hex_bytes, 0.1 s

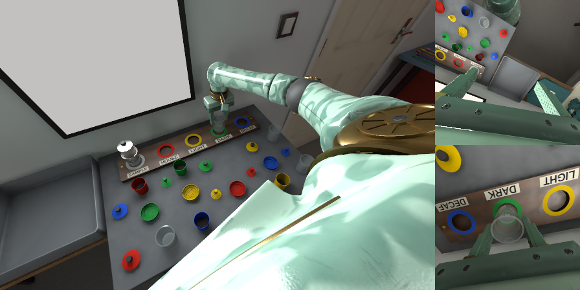R 5 542 560, -1 100 0, -89 0 -45, 54. L -342 161 89, 0 100 0, -75 0 -66, 110. Base. Head -41 52. Camera 631, 0 79 61, 100 0 0

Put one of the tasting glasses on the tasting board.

7FC7FF854800800800996800800800800800800000800800800800800
